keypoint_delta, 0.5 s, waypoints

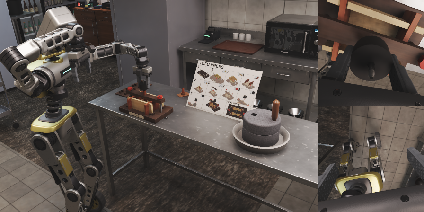R -387 501 1365, 0 100 0, -28 0 -96, 110. L -136 731 1749, 0 100 0, 83 0 -55, 54. Base. Camera 1760, -3 45 89, 100 6 0

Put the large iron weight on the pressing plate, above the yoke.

R500500500 L500510500493501506509501495 B500500500
